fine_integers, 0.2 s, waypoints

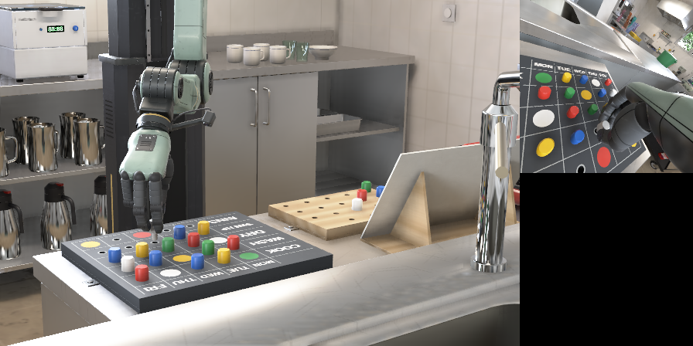R 502 -331 44, 1 0 -100, 71 -70 1, 12, tips 19 39 148, 31 70 150, 8 70 149, -13 51 68. Camera 1855 -1032 511, -80 55 -24, 57 82 1
50190,-33098,4371,28949,12048,128,1170,1941,3919,14783,3102,6993,15009,785,7005,14910,-1347,5139,6759

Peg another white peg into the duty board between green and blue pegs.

50210,-33109,3560,28945,11901,243,0,2233,5874,14113,2835,5710,14522,787,6135,14525,-1343,5073,6759
